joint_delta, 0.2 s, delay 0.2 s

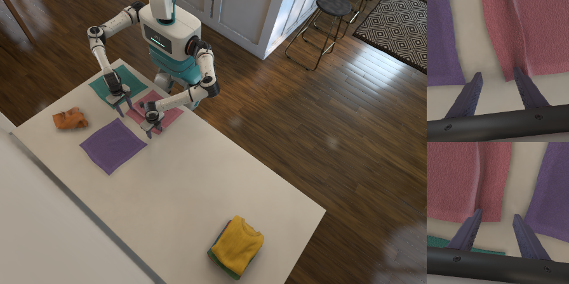R joints 92 4 -95 70 -83 81 -24, 497 48 835, -2 10 -99, 100 -1 -2, 60. L joints 111 47 -123 91 -70 70 -54, 496 267 833, -2 -10 -99, -100 0 2, 60. Torso joints 282. Base. Camera 944 901 2128, -42 -23 -88, -61 79 9

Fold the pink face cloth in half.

R511502503516502509511496 L513510503518500507508496 B500500500
